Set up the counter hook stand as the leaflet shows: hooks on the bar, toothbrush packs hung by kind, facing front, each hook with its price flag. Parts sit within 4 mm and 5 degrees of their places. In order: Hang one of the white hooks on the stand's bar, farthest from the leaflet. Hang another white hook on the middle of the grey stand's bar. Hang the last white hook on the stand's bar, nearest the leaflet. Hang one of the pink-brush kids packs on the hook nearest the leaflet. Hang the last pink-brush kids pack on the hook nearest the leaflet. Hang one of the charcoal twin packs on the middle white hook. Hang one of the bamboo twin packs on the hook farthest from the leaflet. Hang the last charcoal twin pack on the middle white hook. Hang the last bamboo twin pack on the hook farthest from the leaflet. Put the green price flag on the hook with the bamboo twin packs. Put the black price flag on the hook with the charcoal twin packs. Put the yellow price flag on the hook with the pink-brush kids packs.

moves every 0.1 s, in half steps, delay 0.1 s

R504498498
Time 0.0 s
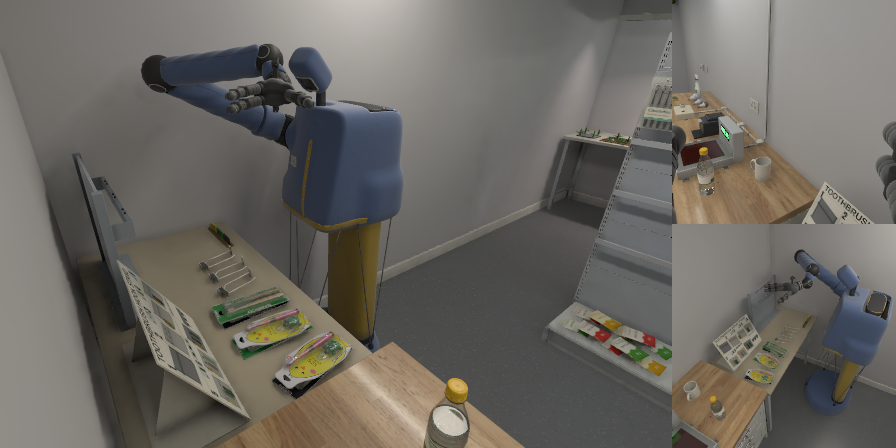C526 R461532478505507400400500495152t500408677i515590678m485590678e351525594

R506494500
R506484500e494492500
R504468501e493476502
R503454500e493464502
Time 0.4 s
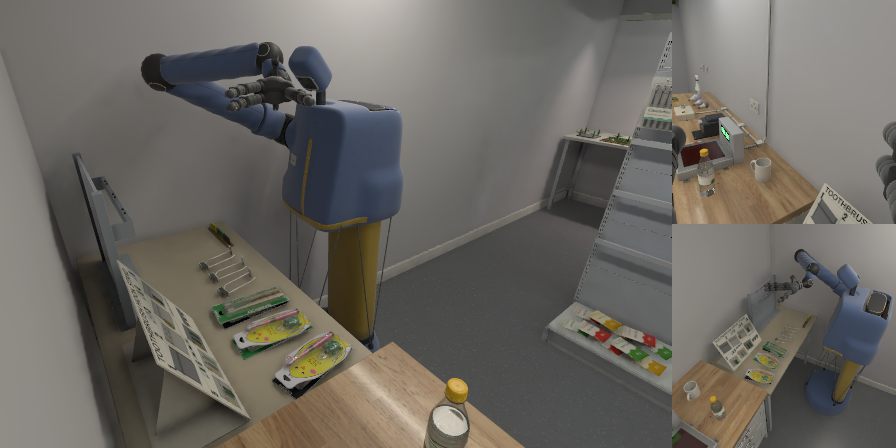C526 R461530478505507400400500495152t500408677i515590678m485590678e351523594

R504446498e496458504
R504446498e496458504
R506452500e496464502
R503458500e494468500
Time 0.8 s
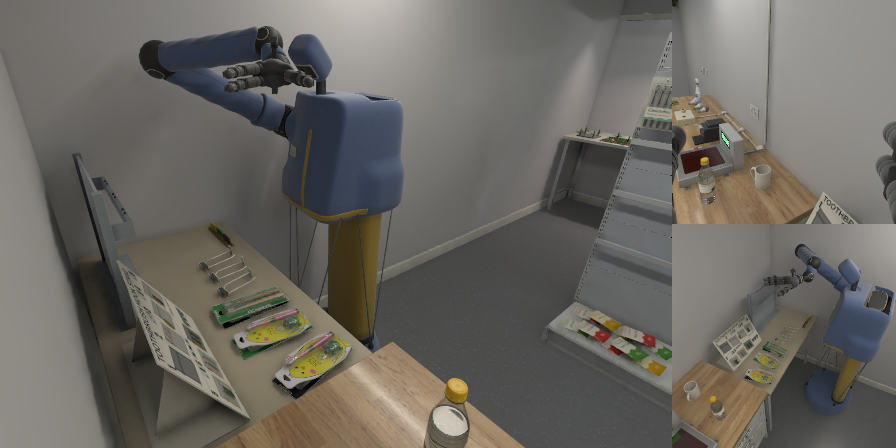C526 R461519478505507400400500495152t500408677i515590678m485590678e352513595

R504458498e494468500
R504458498e494466500
R506458500e494466500
R506458500e494466500
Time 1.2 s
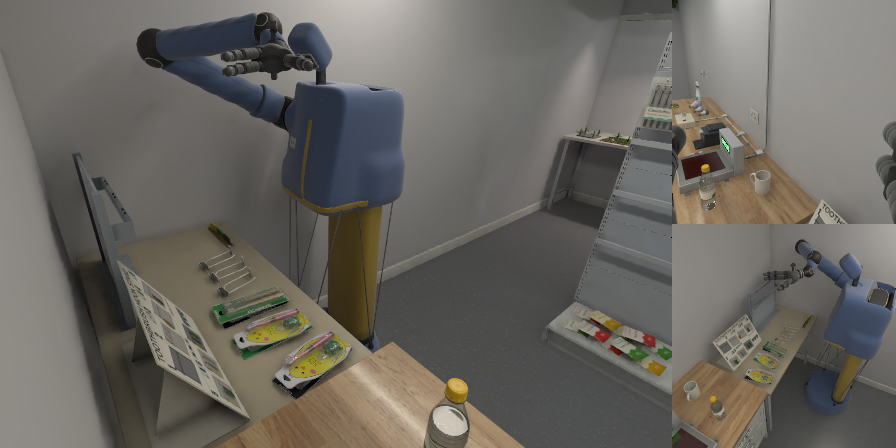C526 R461511478505507400400500495152t500408677i515590678m485590678e352505595

R504466498e493472499
R503480500e491484497
hold
hold
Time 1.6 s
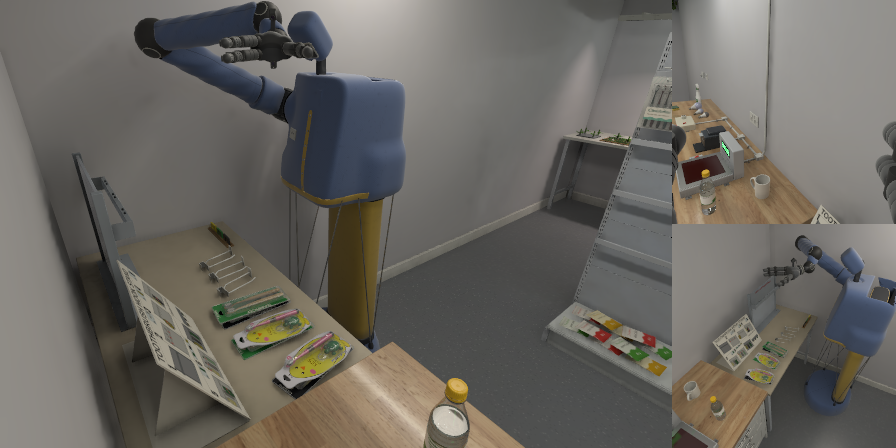C526 R461505478505507400400500495152t500408677i515590678m485590678e351497594

hold
hold
hold
B500501501
B500506503
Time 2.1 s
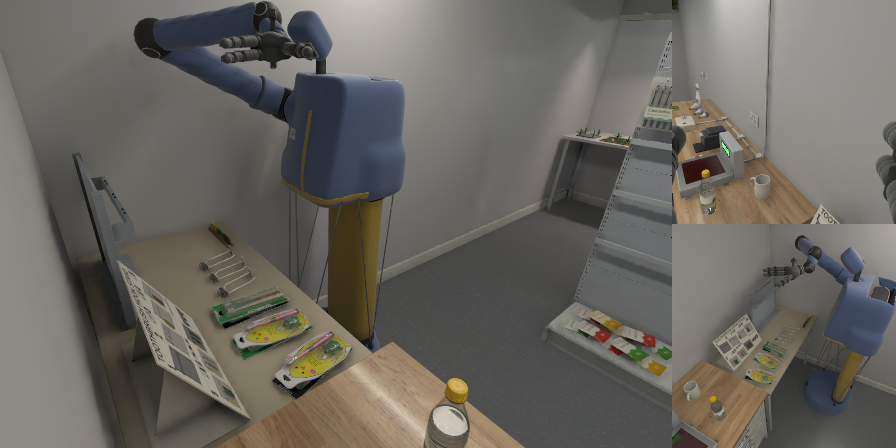C526 R461505478505507400400500495152t500408677i515590678m485590678e351497594

R506498497 B500512507
B500519510
B499526514
B499532518
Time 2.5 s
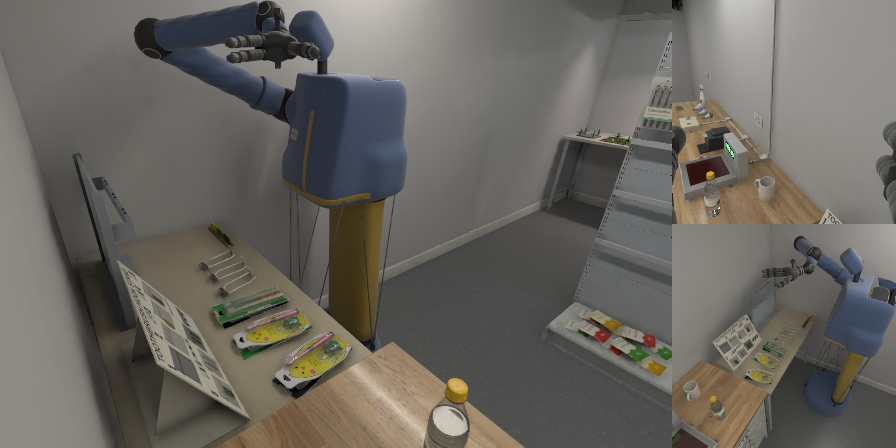C526 R466505474507507401400500493152t500408677i515590678m485590678e355497587

B499538521
B499544524
B499549527
B498554531
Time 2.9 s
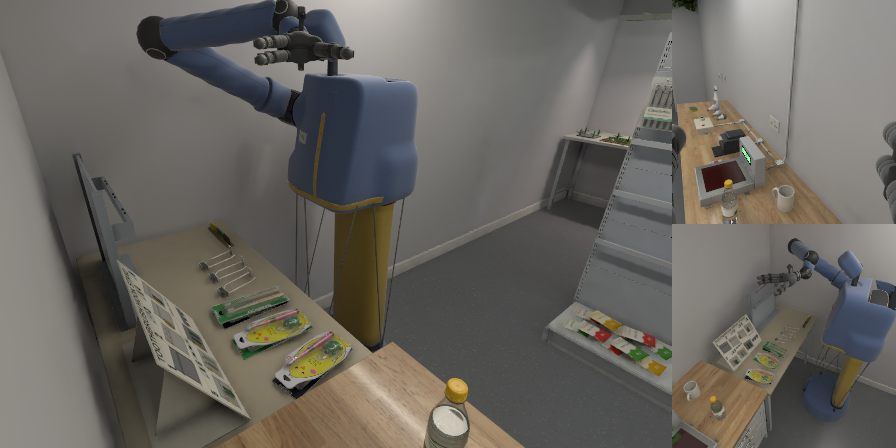C526 R485505460513507401401500487152t500408677i515590678m485590678e367497566

B498559533
B498563535
B497567537
B497569539
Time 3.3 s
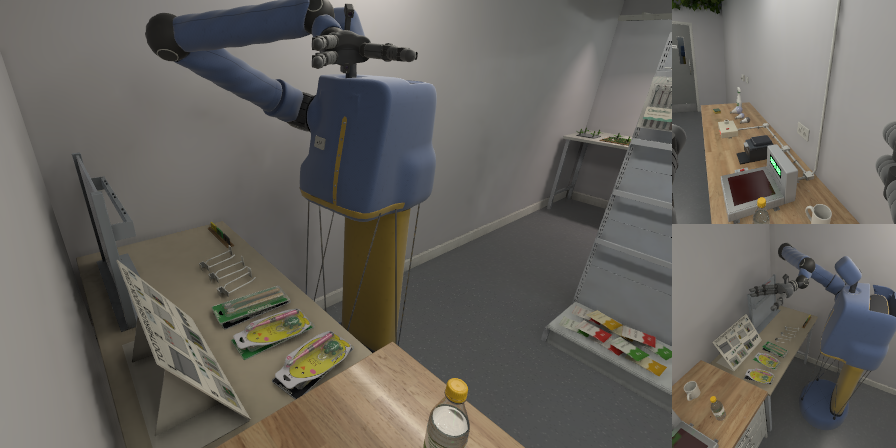C526 R512505443521507402402500479152t500408677i515590678m485590678e389497535

B497572540
B497574541
B497576542
B497576542
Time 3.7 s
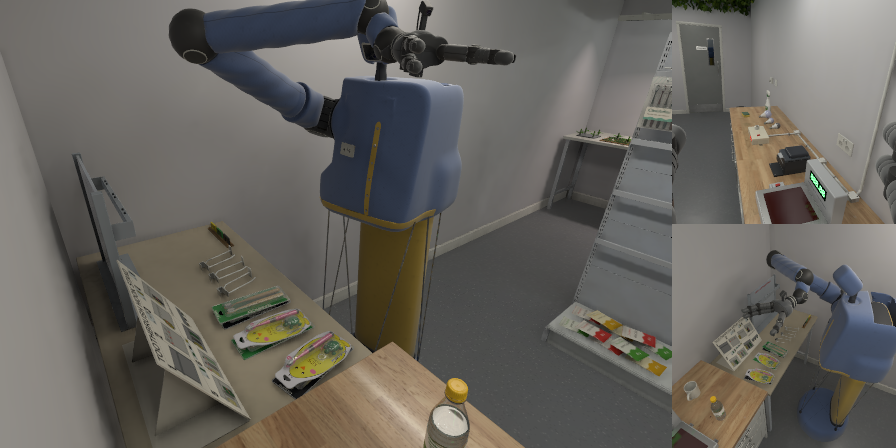C526 R557505420533507406406500466152t500408677i515590678m485590678e420497500

B497576542
B497575542
B497574541
B497573540
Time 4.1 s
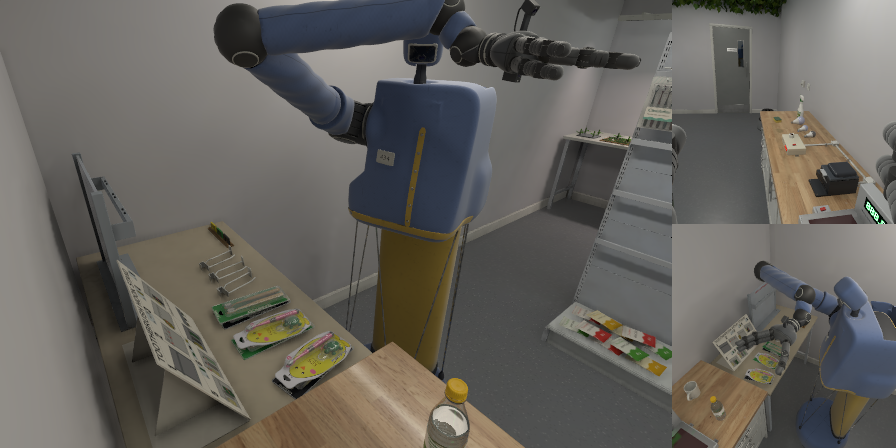C526 R603505404545507411411500455152t500408677i515590678m485590678e456497466

B497570539
B497567538
B497564536
R502498504 B498559533
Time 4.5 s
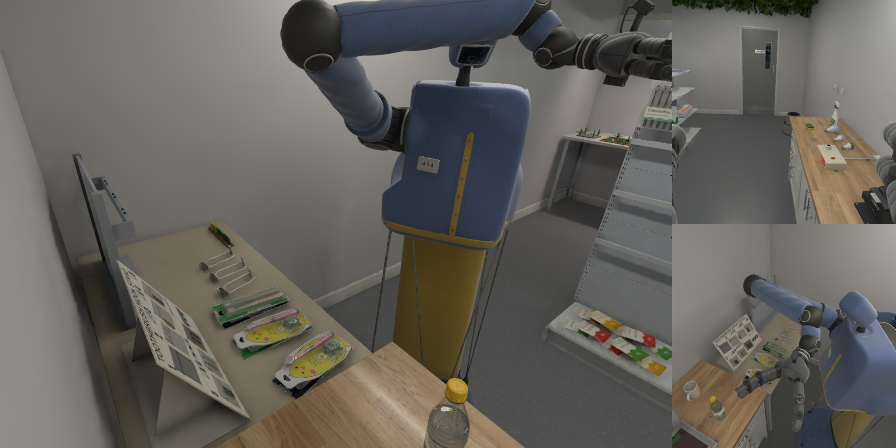C526 R642505395554507416416500446152t500408677i515590678m485590678e494497439

B498555530
B498550528
B499545525
B499539522
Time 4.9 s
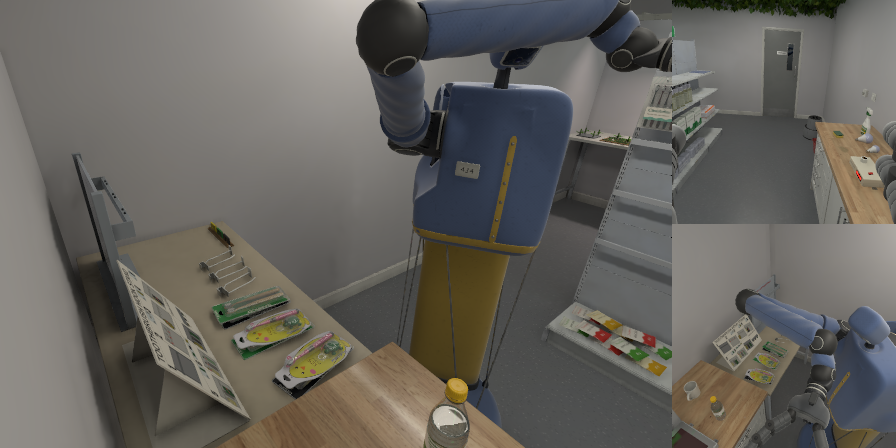C526 R683505390562507422422500438152t500408677i515590678m485590678e526497421

B499533518
B499527515
B500520511
B500513507
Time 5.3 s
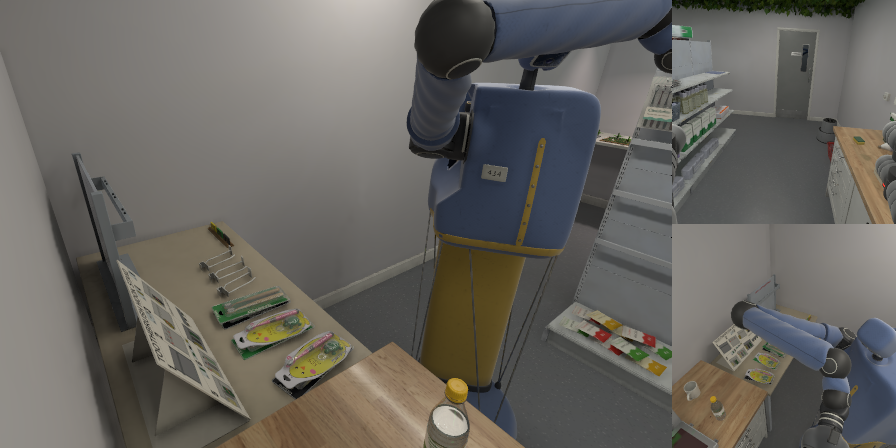C526 R705505389566507425425500434152t500408677i515590678m485590678e547497411

B500507504
hold
hold
hold
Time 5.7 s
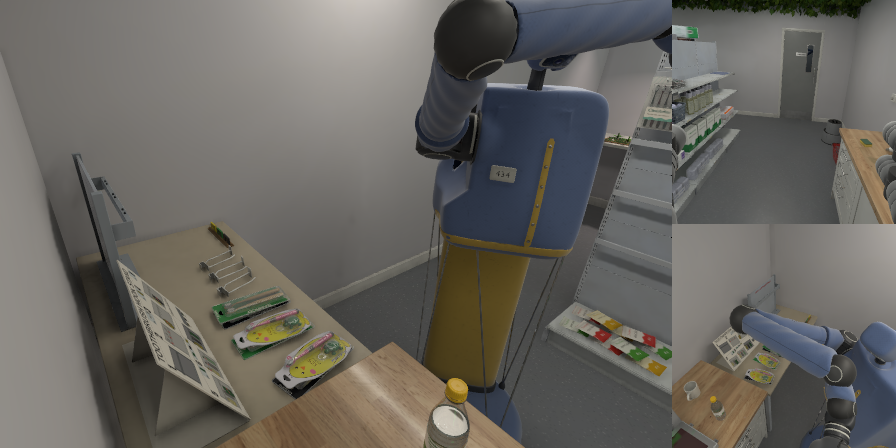C526 R711505389567507426426500432152t500408677i515590678m485590678e552497409

hold
hold
R490510488508500494500
R472522471518502487500
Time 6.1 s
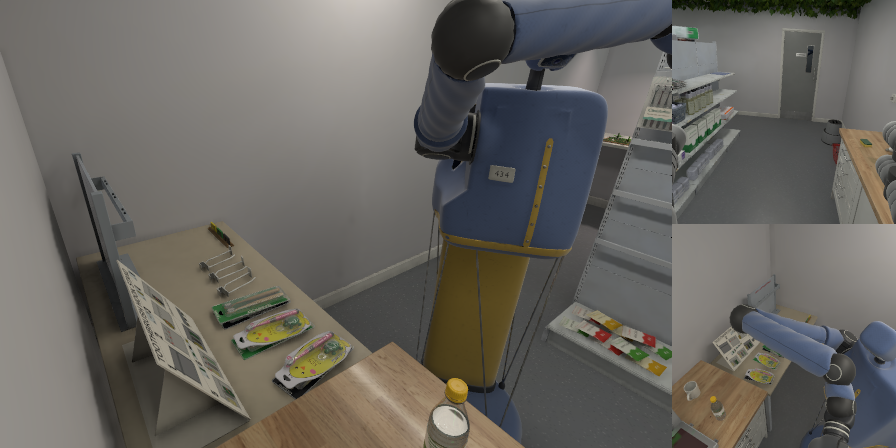C526 R710505389567507426426500432152t500408677i515590678m485590678e552497409

R453532456525502482500
R446536452529502481500
R443540452532502478500
R442540456532504478500
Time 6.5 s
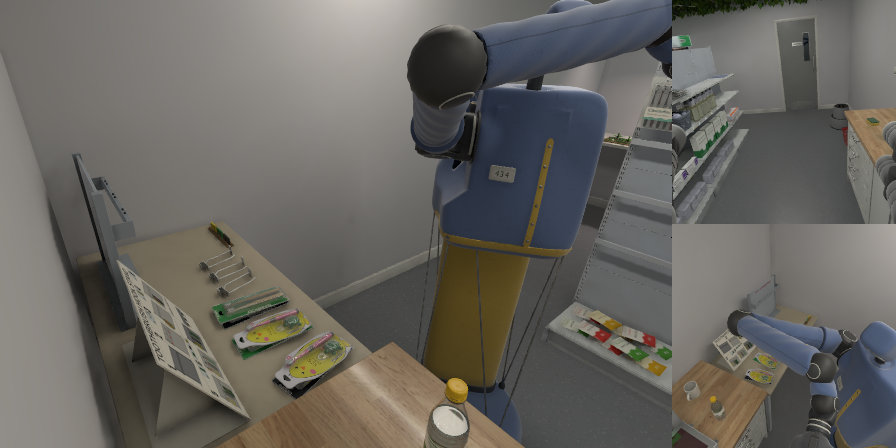C526 R701511381567511427426520435152t500408677i515590678m485590678e541510406

R441542458532504478500
R439540462532504478500
R434544465532506478500
R431544468533506479500
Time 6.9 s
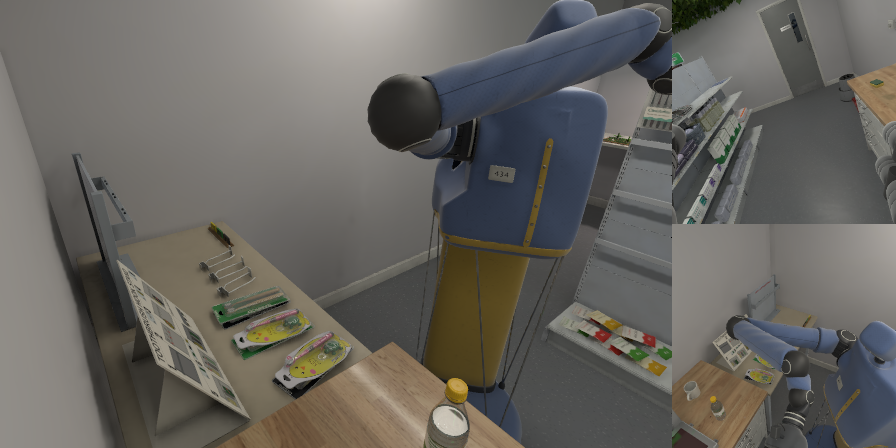C526 R688520372568517429430546445152t500408677i515590678m485590678e526527406

R428544471532506481500
R426544477532508481500
R425546484532508481500
R422548487532508481500
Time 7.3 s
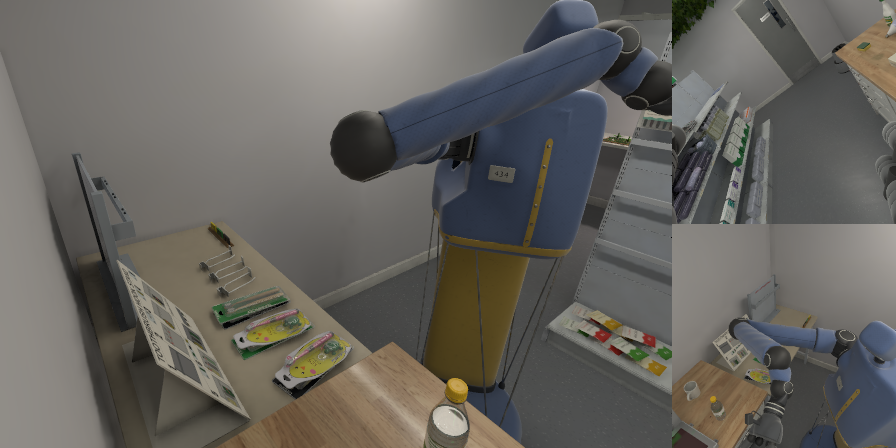C526 R672530365567523430437568462152t500408677i515590678m485590678e512541410

R419548490532510481500
R415548494532510481500
R411550501532510481500
R410550506532510481500
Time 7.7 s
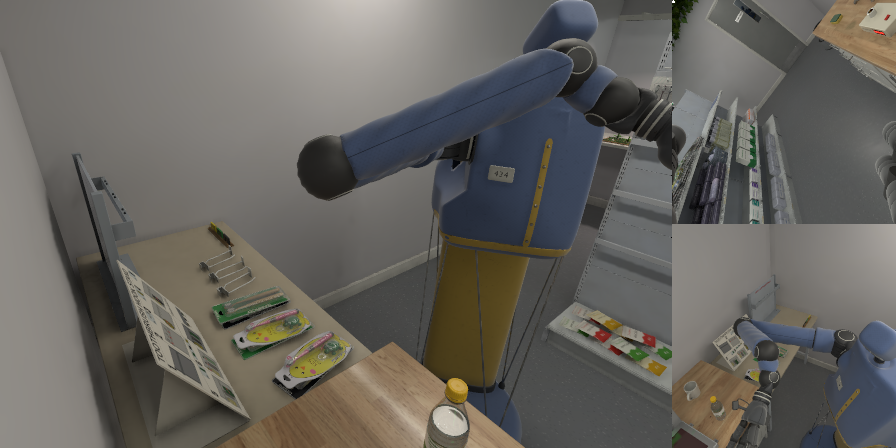C526 R654541363567530432447583484152t500408677i515590678m485590678e496554419

R408550510533510482500
R407552514532510483500
R406550518531512485500e418542587
R406550524529512486500e418538593
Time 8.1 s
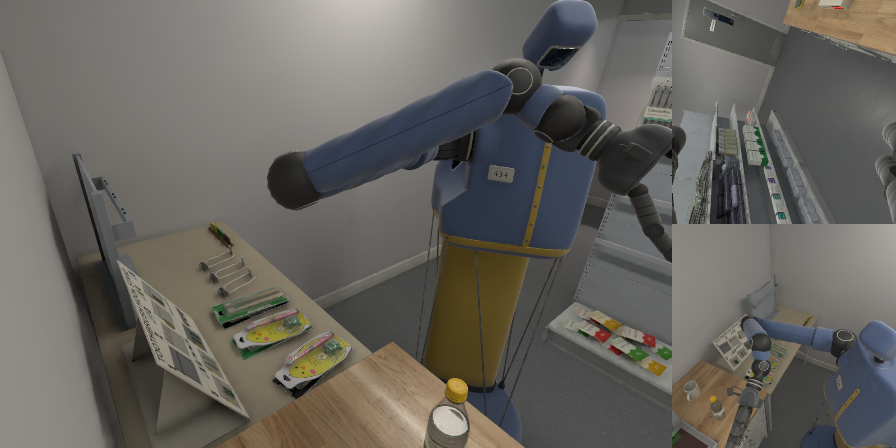C526 R633552364566536434459591508152t500408677i515590678m485590678e480564433

R407548528528512485500e422536600
R408550531528510485500
R408542534526510486500
R408548537527510489500
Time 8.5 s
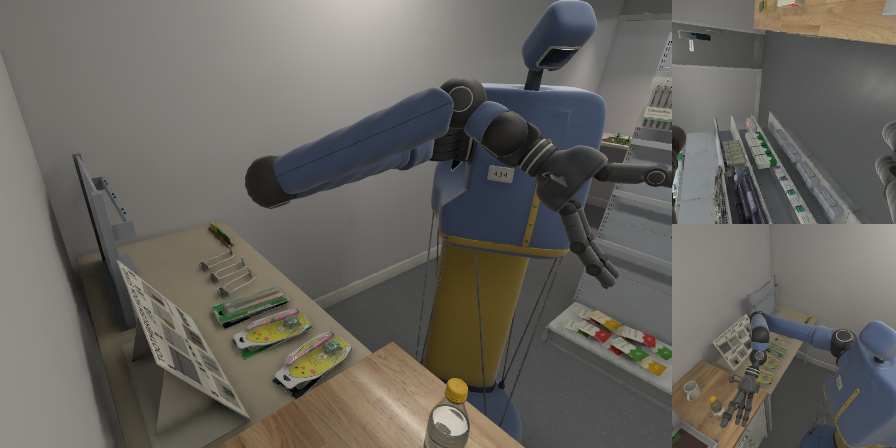C526 R615562369565541436470591528152t500408677i515590678m485590678e464571453

R409544541524512489500
R409544544524512489500
R409544547524510489500e447506635
R409542547522510491500
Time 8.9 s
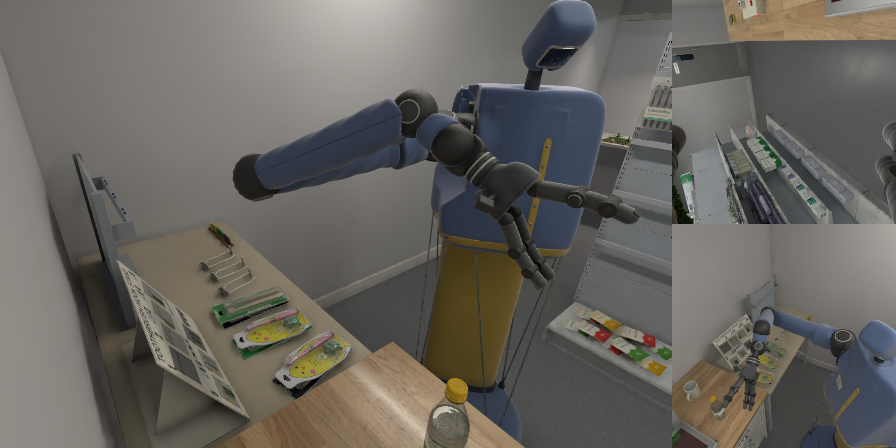C526 R593573378563547439483586548152t500408677i515590678m485590678e452576477

R412542549521510492500
R412544552521510492500
R412540552520510491500
R412540555518510492500
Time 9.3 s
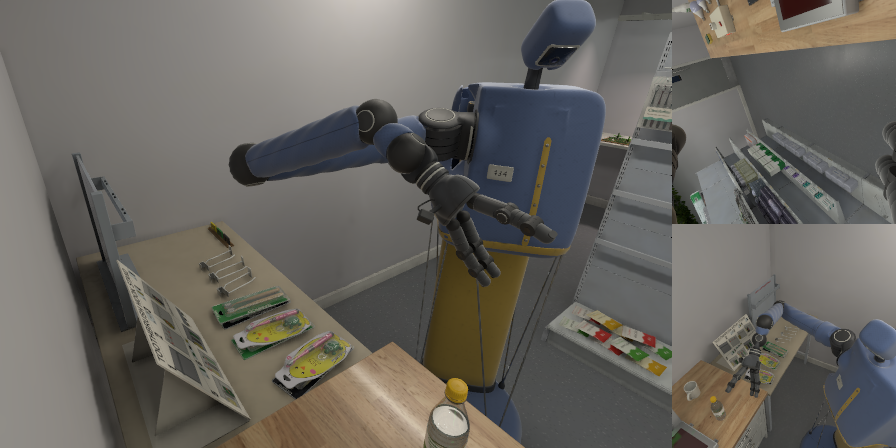C526 R573583389562552442493578562152t500408677i515590678m485590678e443575504

R414540556518510492500
R414538559518510492500
R415536561517510494500
R415536561517510494500
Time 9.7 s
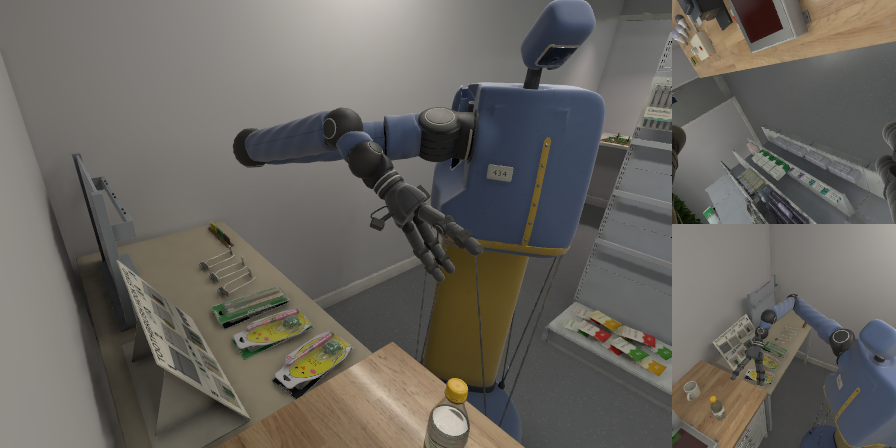C526 R554592401561556444503570572152t500408677i515590678m485590678e440570534

R415538561517510494500
R417538562517508494500
R417536565515508495500e527442614
R423534562514508497500e530446600
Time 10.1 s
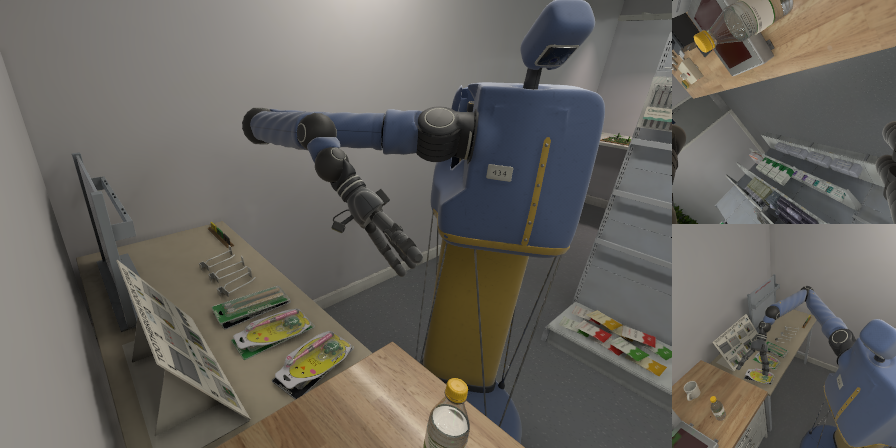C526 R536600414560559446511560579152t500408677i515590678m485590678e443558561

R453518538510506498500e517462563
R483506515e509482520
R503500500
hold
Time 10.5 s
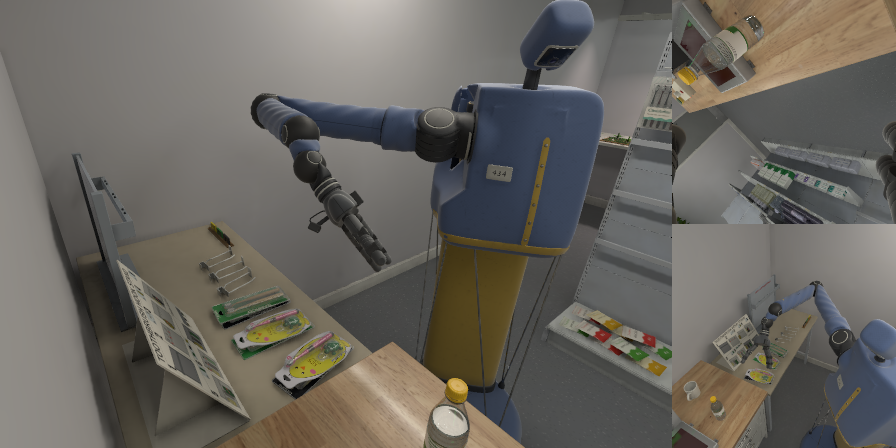C526 R524605422559562448516554583152t500408677i515590678m485590678e446551573

hold
hold
R504496504
R507494504
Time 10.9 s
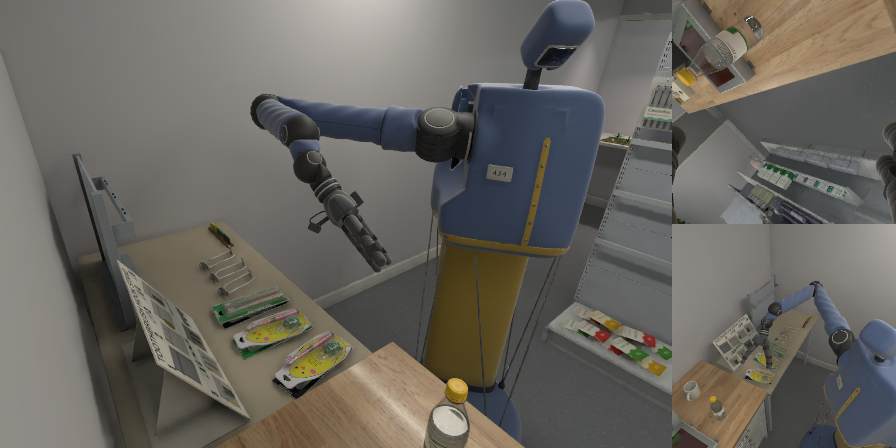C526 R524605422559562448516554583152t500408677i515590678m485590678e446551573

hold
hold
hold
R468512528506504497500
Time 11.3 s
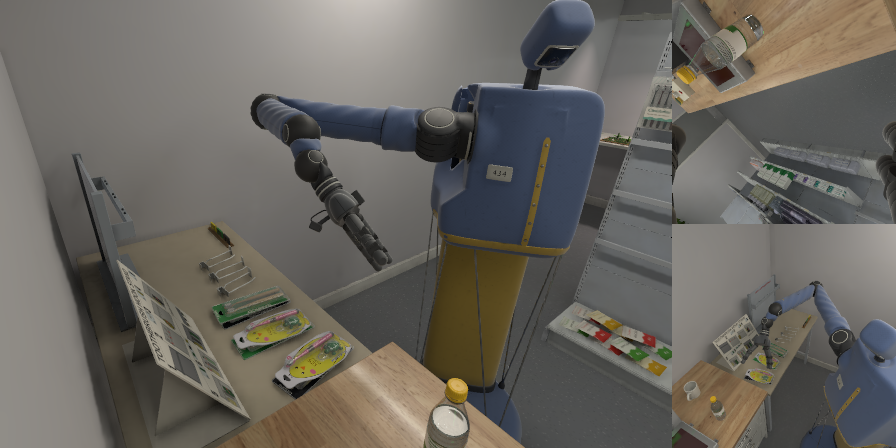C526 R525605422559562448516554583152t500408677i515590678m485590678e446551574

R434528556511508497500
R417534573513510495500
R420534573513508495500
R421534569513508495500e536456561
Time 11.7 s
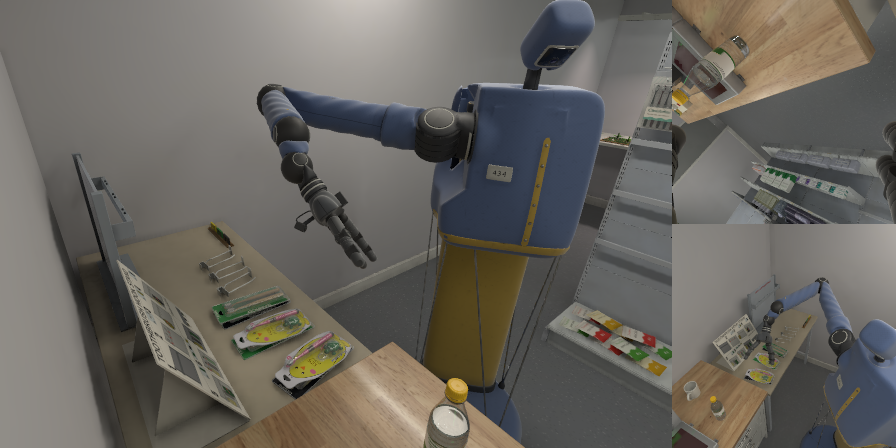C526 R514610431558564449521549585152t500408677i515590678m485590678e451542585

R420534567514508497500
R420532570514510497500
R421534572513510498500
R423532573513508498500
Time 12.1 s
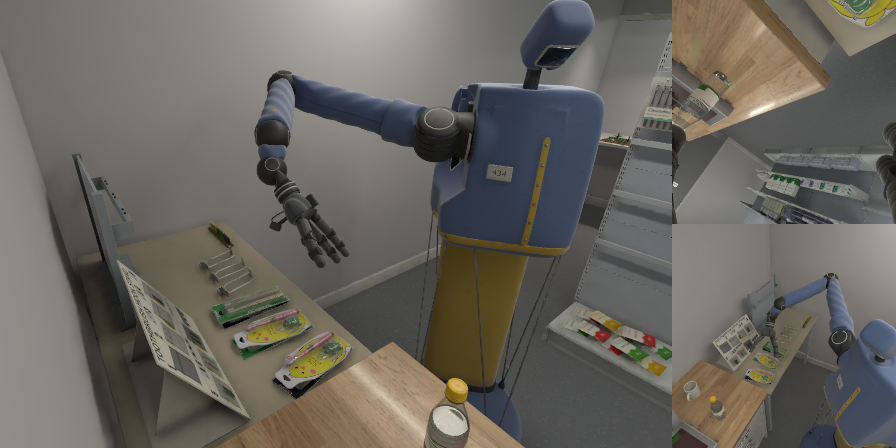C526 R498617444557566451527541587152t500408677i515590678m485590678e459533597

R422532574513508498500e525470526
R422532574513508498500e522474523
R423530573511508500500
R423530576511508500500
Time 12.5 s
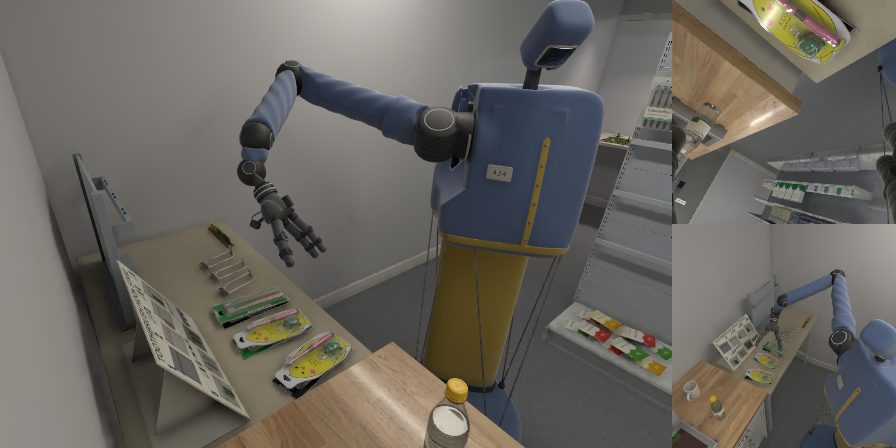C526 R481624460556569453534533588152t500408677i515590678m485590678e465526604

R426532576513508498500
R424530574513508498500
R424530574511508500500e504482496
R424530577510506501500e503486494
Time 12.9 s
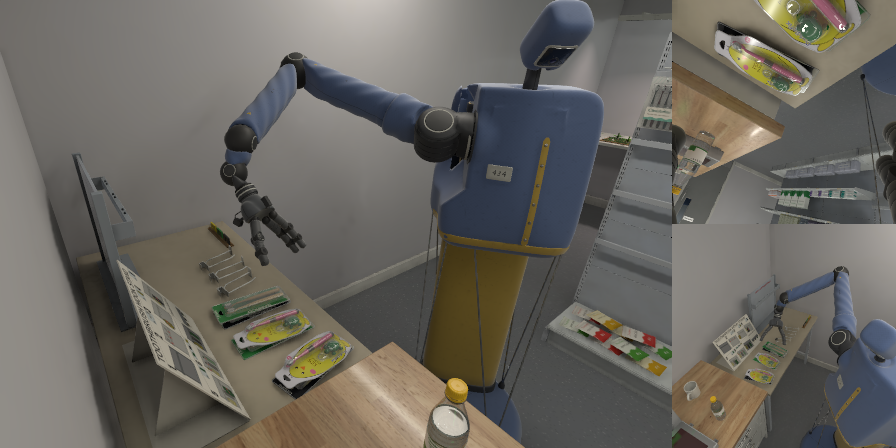C526 R462632477554572456540524588152t500408677i515590678m485590678e468519606

R426530579510506498500
R424530577510508498500
R424530577511508500500
R427530577510506501500
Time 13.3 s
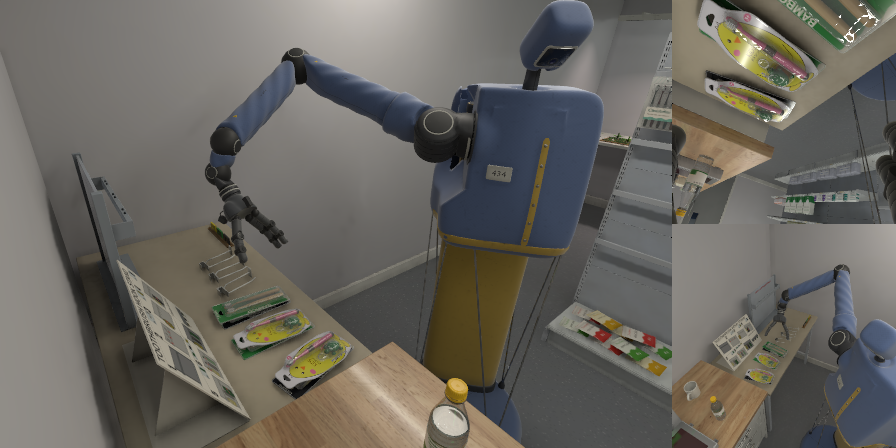C526 R445639494553574458545518587152t500408677i515590678m485590678e469516606

R427528577510506501500
R426528579508508500500e481504474
R426528579508508500500e478510471
R429530579510506501500e475512465
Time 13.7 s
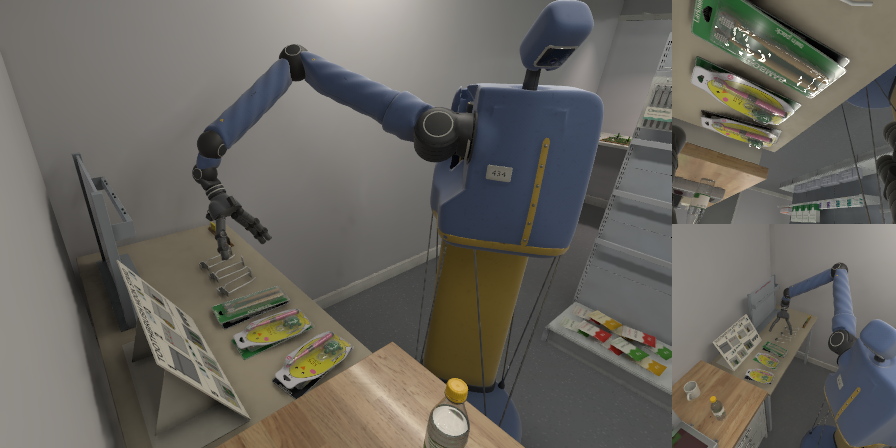C526 R429645510551576460550512586152t500408677i515590678m485590678e468514602

R430530577510506501500
R431526576510506501500
R434524573508506500500
R442522564507506501500
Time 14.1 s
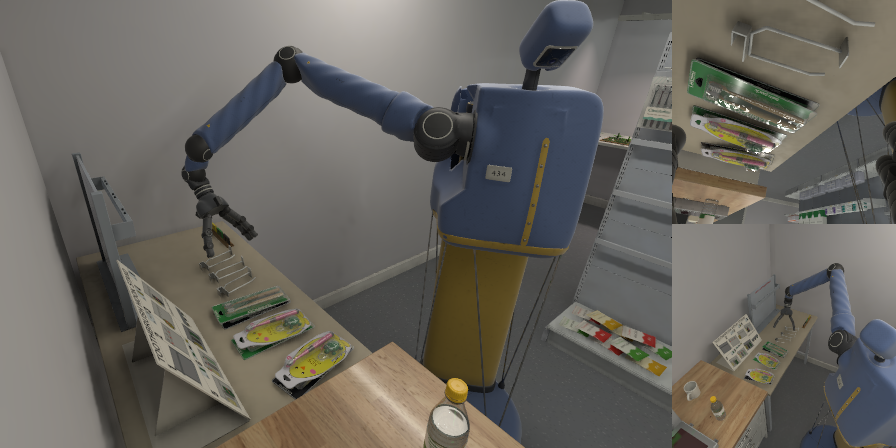C526 R413652527549578462554507584152t500408677i515590678m485590678e464515596

R449520560507504501500
R455518554507504501500
R456516549
R458514548504504501500
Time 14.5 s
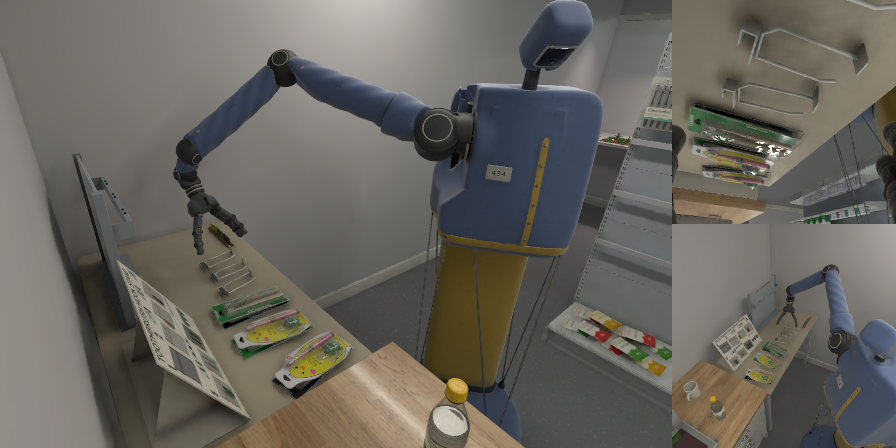C526 R401657540549580464557502582152t500408677i515590678m485590678e459518590

R459516549504504501500
R460516551504504501500
R459514549506504500500
R459516549506504500500
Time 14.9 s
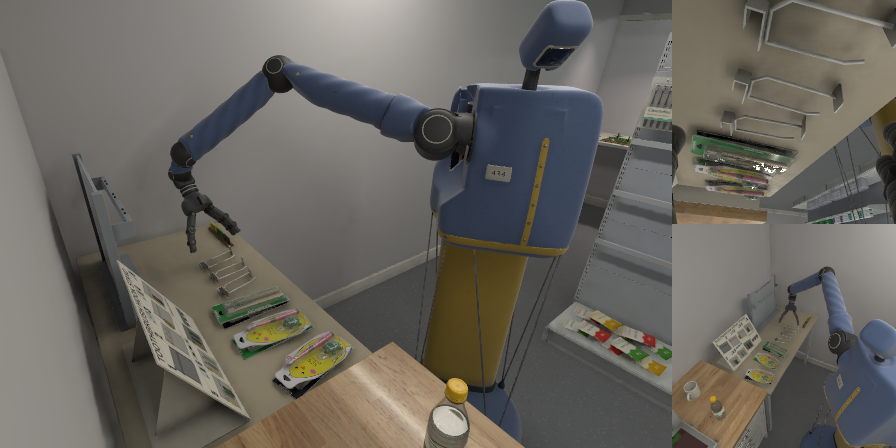C526 R392660550548581465559500581152t500408677i515590678m485590678e456522585

R459516549506504503500
R462514546504504501500
R465510543504502501500
R474510533504502501500
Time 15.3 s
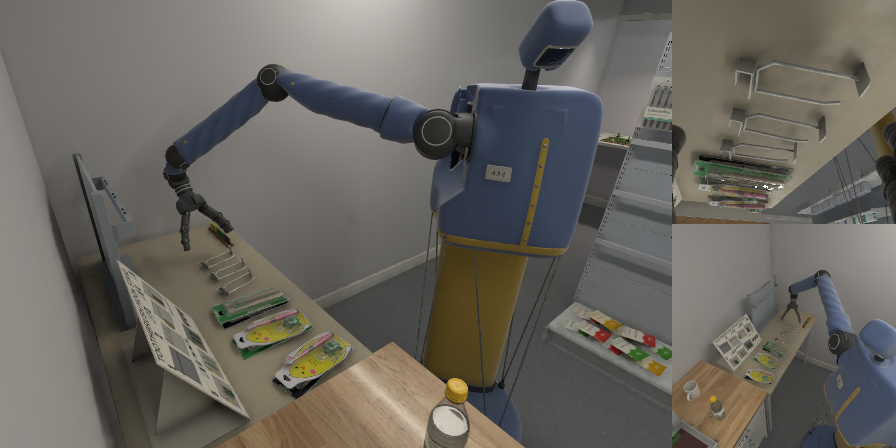C526 R382664560547582466562498579152t500408677i515590678m485590678e452529580

R484506523
R495502511
hold
hold
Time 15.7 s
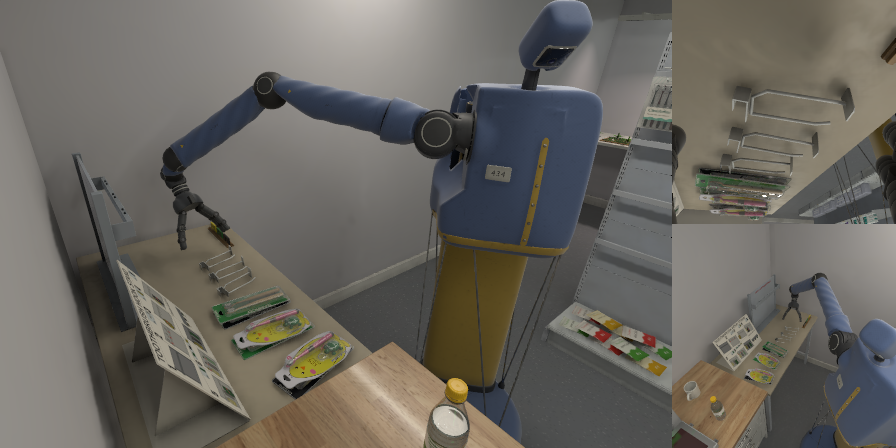C526 R378666566546582467562496578152t500408677i515590678m485590678e450534577

hold
hold
hold
R500498497
hold
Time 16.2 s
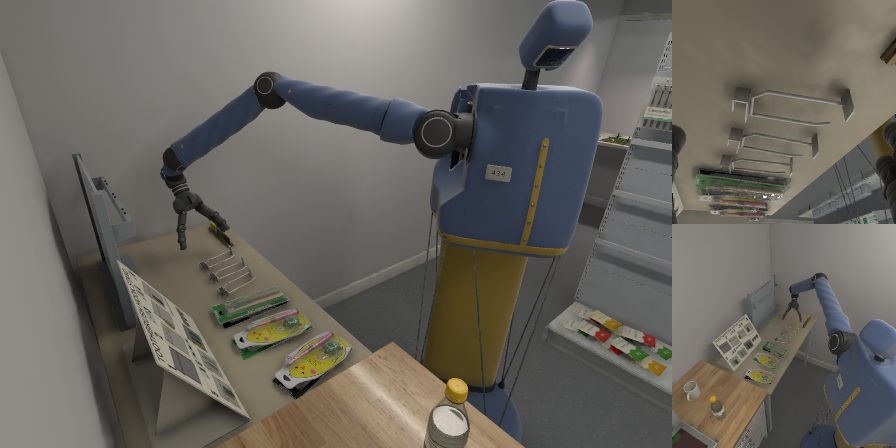C526 R378666566546582467562496578152t500408677i515590678m485590678e450534577

hold
hold
R510512501
R517530499501502501500
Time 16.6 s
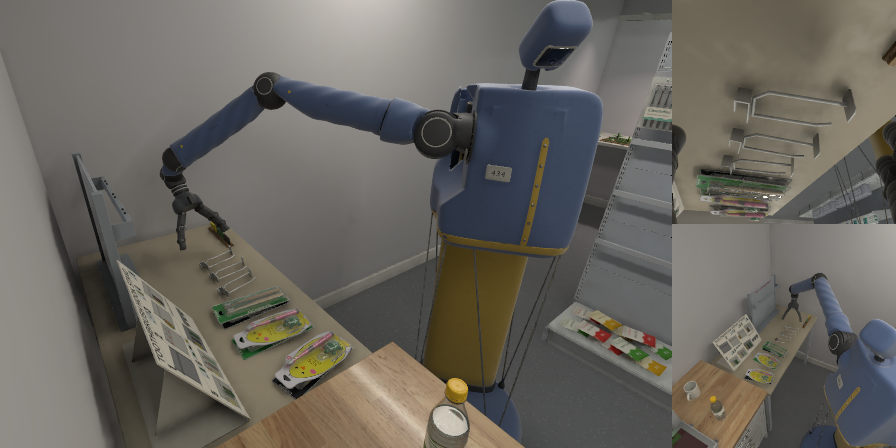C526 R377666565546582467562496578152t500408677i515590678m485590678e450534577

R524544498
R524548498
R524548495499502501500e496552507
R524542492e497546506
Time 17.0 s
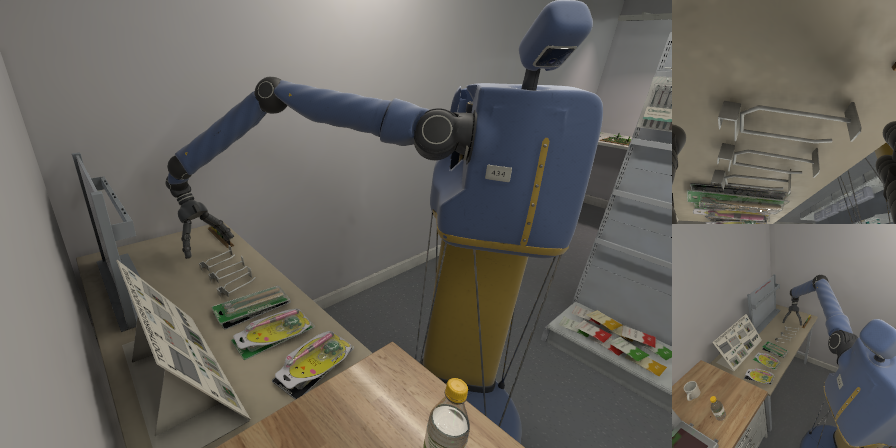C526 R381675565546583467563496578152t500408677i515590678m485590678e450538580

R521534489e496538502
R521528489501500501500e494534497
R515518492e494528495
R511510494
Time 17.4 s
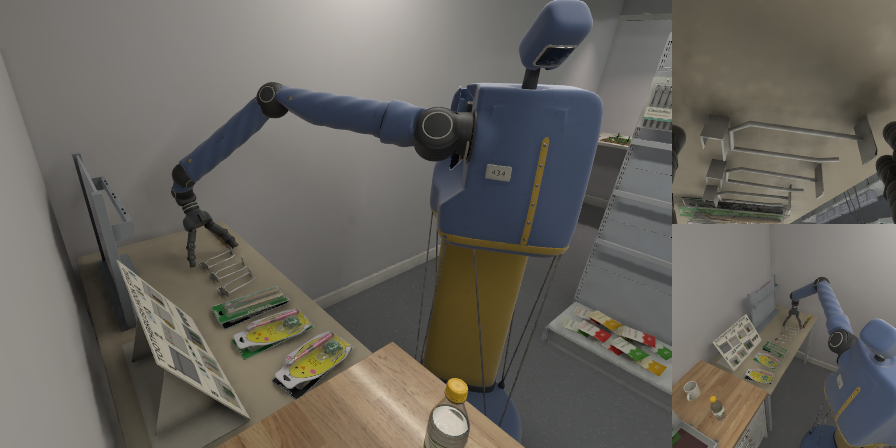C526 R385684563545583466564497577152t500408677i515590678m485590678e451542583

R507504498
hold
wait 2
Rt500508500i500492500m500492500
Rt500512500i500488500m500488500
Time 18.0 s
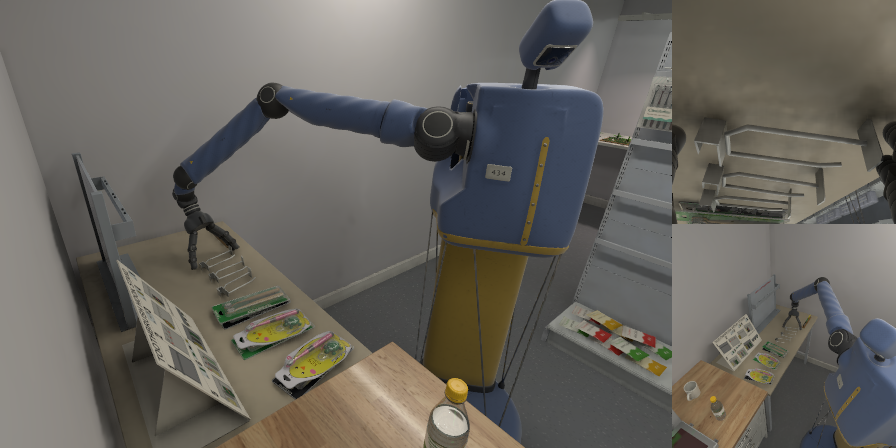C526 R386685563545583467564497577152t500408677i515590678m485590678e451543584

Rt500511500i500489500m500489500
Rt500509499i500491499m500491499
Rt500501502i500497502m500500501
Rt500512505i500489504m500493503
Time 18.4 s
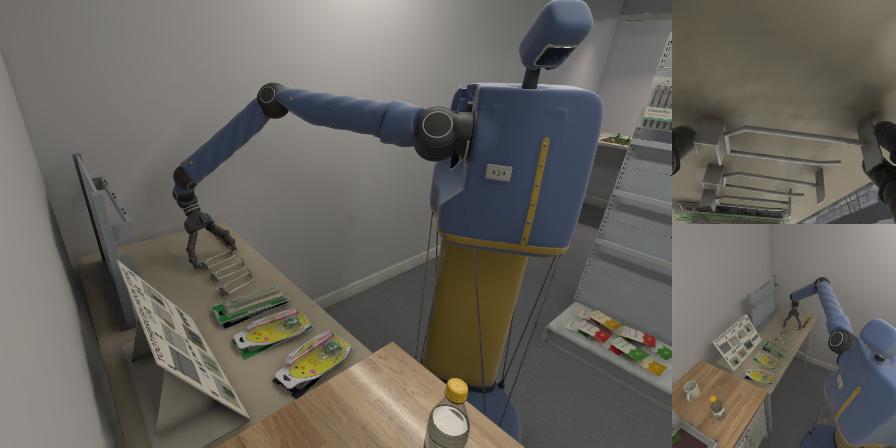C526 R386685563545583467564497577139t500418676i515581678m485578678e451543584

Rt500524506i500481505m500484504
Rt500526505i500478504m500481504
Rt500528503i500476503m500480502
hold
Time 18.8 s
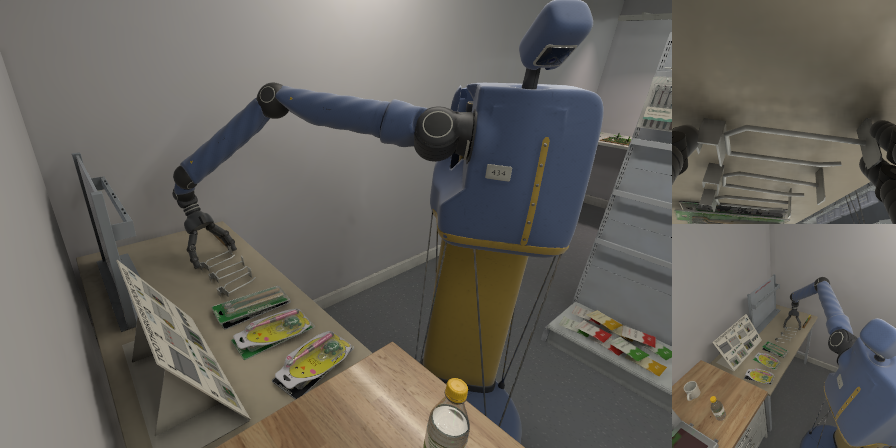C526 R386685563545583466564497577136t500419678i515579679m485576680e451543584

hold
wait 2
R503468500
R500436500
R496408502504500504500
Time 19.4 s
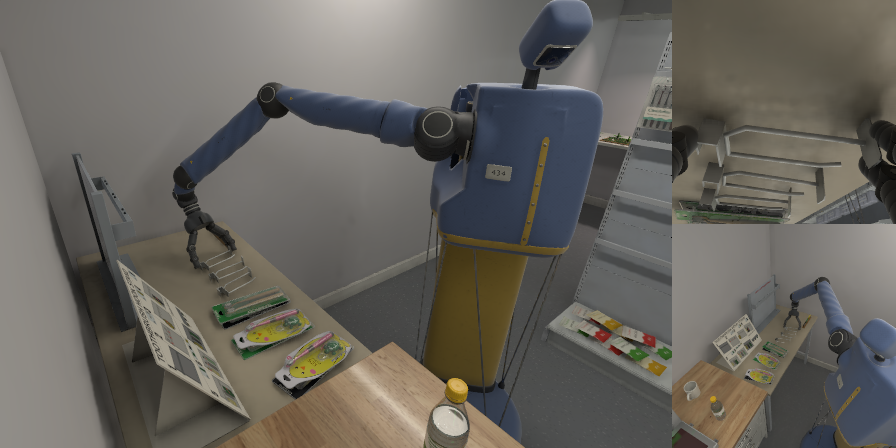C526 R386684562545583467564497577136t500419678i515579679m485576679e451541584

R490400499509500505500
R477396501516500509500e501446470
R466402501523500513500e500448465
R456406500527500518500
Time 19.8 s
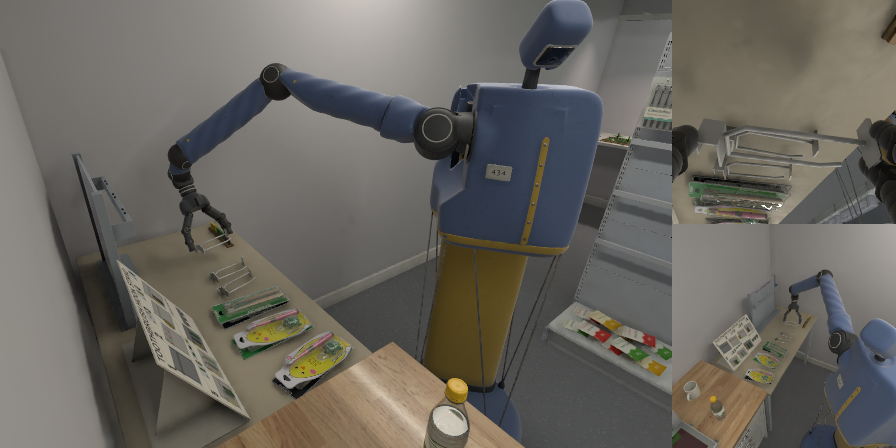C526 R384666563542586471564495577136t500419678i515579679m485576679e454526584

R452408499530498520500
R452410499532498522500
R450408500530500523500
R450412500530500523500
